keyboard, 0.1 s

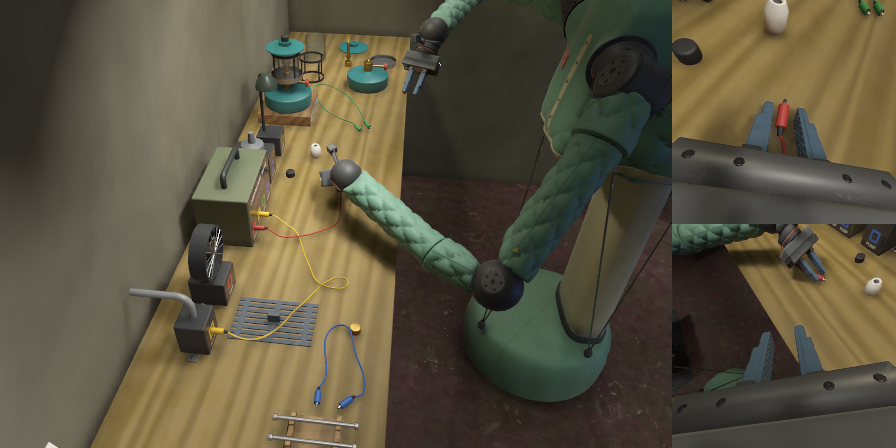R 233 818 1592, -37 63 -68, -88 0 48, 26. L -3 1021 1407, -15 61 78, 98 0 19, 26. Base. Camera 1037, 0 65 76, 100 0 0

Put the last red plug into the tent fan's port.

L> x26
